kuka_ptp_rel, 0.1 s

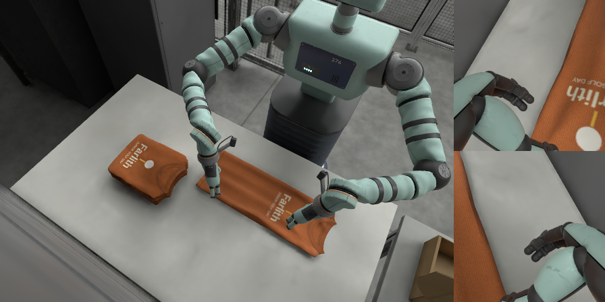R joints 66 43 -49 83 93 -84 43, 574 -121 111, -22 0 -97, 84 51 -19, 56, tips 12 5 105, 18 73 106, 4 74 106. L joints 60 52 -47 95 94 -84 44, 537 161 111, -22 0 -98, -84 51 19, 56, tips 13 -5 104, 18 -74 105, 3 -73 105. Torso joints 257. Base. Camera 947 128 1028, -46 -27 -85, -52 85 2

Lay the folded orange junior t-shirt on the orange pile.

R: PTP_REL {A1 0.09, A2 -0.84, A3 0.54, A4 -0.22, A5 0.99, A6 0.44, A7 -3.69}
R: GRIP(55.7)
L: PTP_REL {A1 -0.44, A2 -0.16, A3 0.52, A4 1.47, A5 0.83, A6 0.55, A7 -2.71}
L: GRIP(56.0)
